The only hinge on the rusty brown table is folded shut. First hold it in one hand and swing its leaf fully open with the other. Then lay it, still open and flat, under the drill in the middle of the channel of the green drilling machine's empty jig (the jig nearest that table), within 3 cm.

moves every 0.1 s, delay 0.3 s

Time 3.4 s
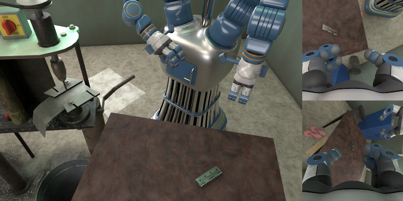C545 R523619419568557453517426435041t500467616i515531618m485531618e489538504 L571617378500600500554499584046t500534609i515466611m485466611e603530440

R506507503498510475500t500503499i500497499m500497499 L491517483500536500500t500490495i500509496m500509496
R504506503497510475500t500512495i500490496m500490496 L491517483500536500500t500498499i500502499m500502499
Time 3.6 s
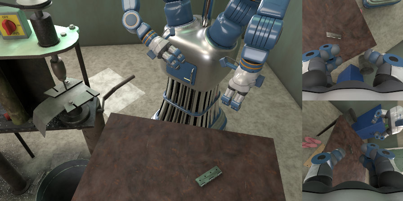C545 R525622420573544447498424435027t500475617i515524618m485524618e483543504 L569621374500600501574499567046t500535608i515466610m485466610e601533435

R501507502497512476500t500500501i500499501m500499501 L491517482499535500500t500493497i500505498m500505498
R499507502497513477500t500501500i500498500m500498500 L492518483499535500500t500503502i500498502m500498502
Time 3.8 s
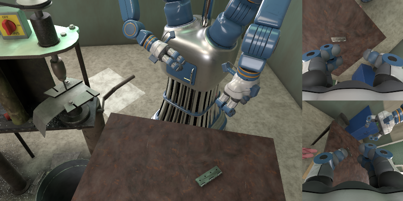C545 R527624420575530441479426436021t500478615i515521617m485521617e476550503 L567625370500600500589500546042t500532608i515468610m485468610e600537431

R496508502496514478500t500508495i500492496m500492496 L492519483500535500500
R493509502496516479500t500501500i500499500m500499500e488540493 L491521482500535500500
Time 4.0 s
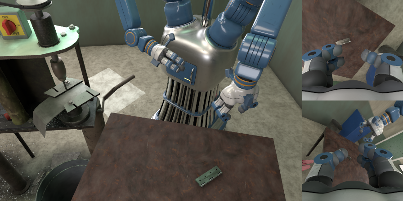C545 R528625421574514434460430440016t500480614i515519616m485519616e470558503 L565629366500600501598500520033t500528606i515472608m485472608e598541427

R491510503496517480500t500506497i500495497m500495497e491538493 L490528481500535500500
R489510503496518482500t500494504i500504503m500504503 L491536481499534500500
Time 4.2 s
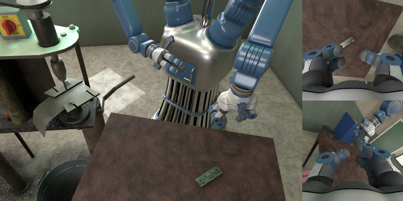C545 R528627421568500427443438446013t500482614i515518617m485518617e465566503 L563633362500600500600500493032t500527606i515472608m485472608e597545423

R487511502497519482500t500495503 L492543483499530500500
R486511502497519482500 L492547485499525499500
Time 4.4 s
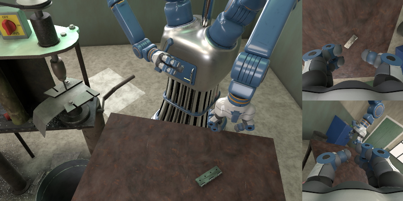C545 R526629422558488420428447456005t500486612i515514615m485514615e462575501 L561638358500600500594500467037t500530608i515471609m485471609e596551419

R485511502497519483500 L493549487498519499500
R485511502497519483500 L494549489498515499500
